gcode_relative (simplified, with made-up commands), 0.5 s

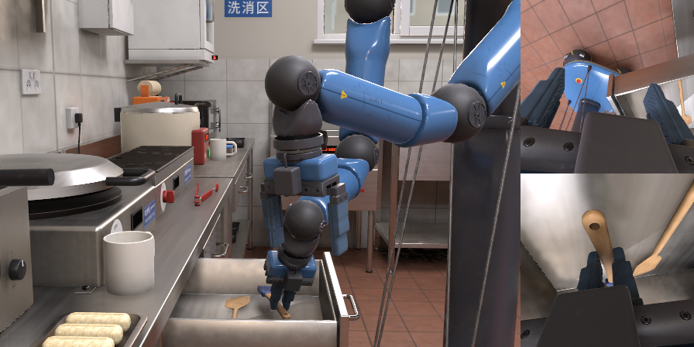R 398 -189 50, -15 -44 -89, 84 -52 12, 16. L 627 93 279, -12 3 -99, 20 -98 -5, 94. Camera 1223 635 493, -67 -72 -14, -73 68 0

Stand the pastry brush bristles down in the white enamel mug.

T1 G91 G1 X36.1 Y-1.9 Z96.0 A8.2 B-16.1 C-10.3 S0.3
T2 G91 G1 X-0.3 Y0.2 Z0.0
